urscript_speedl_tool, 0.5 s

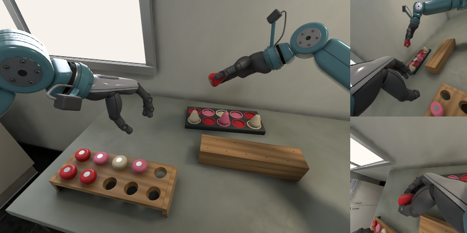R 121 210 455, -92 32 -23, 0 58 81, 33, tips 15 20 124, 22 67 125, 4 68 126. L -88 247 304, 25 97 3, -59 18 -79, 46, tips 16 -16 124, 24 -77 125, 6 -77 126. Base. Head -16 38. Camera 442, 0 61 79, 100 0 0

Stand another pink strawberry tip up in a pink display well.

speedl(in_tool([-0.045, 0.042, -0.045, -0.38, -0.59, -0.09]), a=5) # right
rq_move(207) # right
set_thumb([0.000, 0.000, 0.000]) # right
set_index([0.000, 0.000, 0.000]) # right
set_middle([0.000, 0.000, 0.000]) # right
speedl(in_tool([0.004, 0.075, 0.124, -0.32, -0.34, -0.01]), a=5) # left
rq_move(134) # left
set_thumb([0.000, 0.000, 0.000]) # left
set_index([0.000, 0.000, 0.000]) # left
set_middle([0.000, 0.000, 0.000]) # left
set_base([0.000, 0.000, 0.000])
set_head([0.00, 0.00])
